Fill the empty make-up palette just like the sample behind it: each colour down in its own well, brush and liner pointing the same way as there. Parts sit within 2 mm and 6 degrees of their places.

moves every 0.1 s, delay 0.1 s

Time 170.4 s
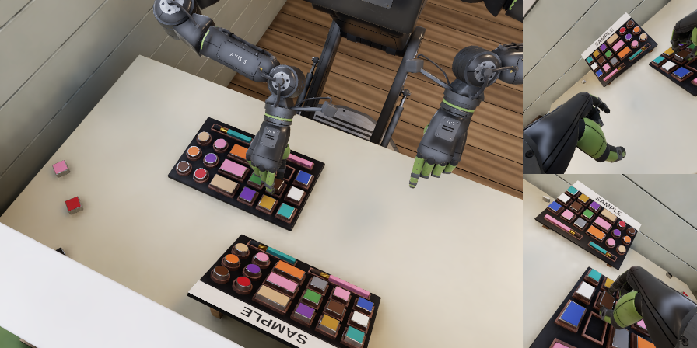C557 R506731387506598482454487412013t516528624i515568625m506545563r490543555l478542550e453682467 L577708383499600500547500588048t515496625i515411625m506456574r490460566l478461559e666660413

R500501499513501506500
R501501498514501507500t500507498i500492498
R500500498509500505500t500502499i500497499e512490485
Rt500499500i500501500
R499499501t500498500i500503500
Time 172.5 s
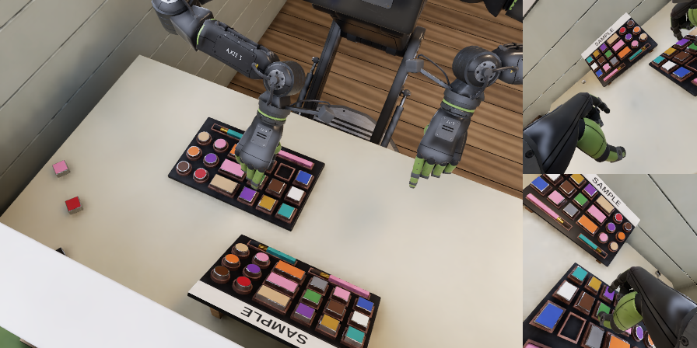C557 R496723388497600501450499413025t515519624i515575625m506544573r491539563l478540557e453673463 L577708383499600500547500588048t515496625i515411625m506456574r490460566l478461559e665660413

R447495507500507500500m500500501r500500502l501500501e478494526
R447496507500507500500r500501501l500500501e481495525
R447497507499507500500r500501501e483496525
R447497507499507500500e485496524
R447499507500507500500e487497523
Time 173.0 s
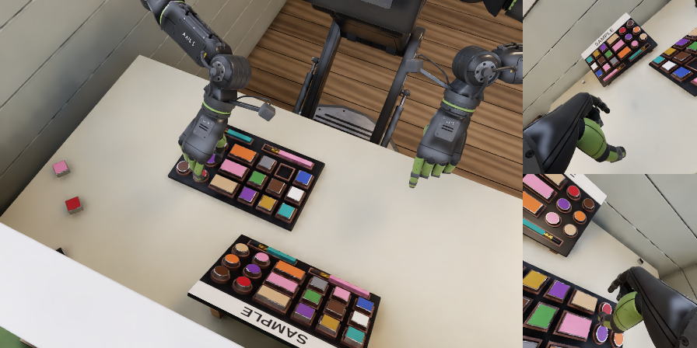C557 R468721391498600501440499420025t515519624i515575625m506544574r490540566l479539560e442669477 L577708383499600500547500588048t515496625i515411625m506456574r490460566l478461559e666660413

R446498507500507500500e489496521
R447499507499507500500e491497518
R447499507499507500500e493498515
R447500507500506500500e494497514
R447500507499506499500
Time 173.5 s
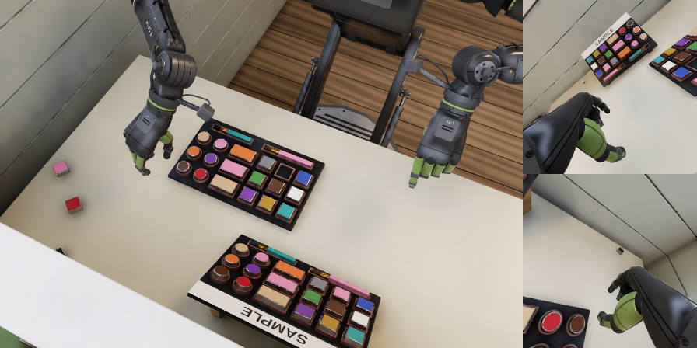C557 R439721395499600501430500428025t515519624i515575625m506544574r490541566l479539560e436668488 L577708383499600500547500588048t515496625i515411625m506456574r490460566l478461559e666660413

R447501506499507500500
R447501507499507500500
R448502506499507500500
R448504507500507500500
R449505506500507500500
